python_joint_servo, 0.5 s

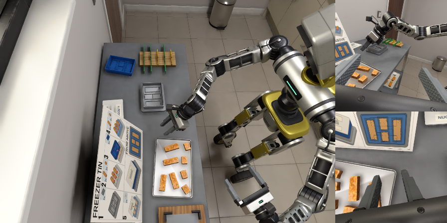R joints 67 10 -59 70 -147 78 45, 647 -45 113, 60 5 -80, 6 -100 -1, 38. L joints 24 41 7 88 123 -90 111, 452 261 221, 16 -98 -7, -99 -15 -8, 110. Torso joints 427. Base. Camera 827 335 1028, -21 -44 -87, -95 30 8
right.servo_j([1.169, 0.175, -1.029, 1.225, -2.574, 1.366, 0.791])
right.gripper.move(0.038)
left.servo_j([0.412, 0.715, 0.119, 1.528, 2.153, -1.577, 1.945])
left.gripper.move(0.110)
torso.move(0.427)
base.move(0.000, 0.000, 0.000)

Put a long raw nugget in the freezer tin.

right.servo_j([1.196, 0.040, -1.270, 1.099, -2.545, 1.294, 1.025])
left.servo_j([0.410, 0.714, 0.119, 1.527, 2.152, -1.577, 1.943])
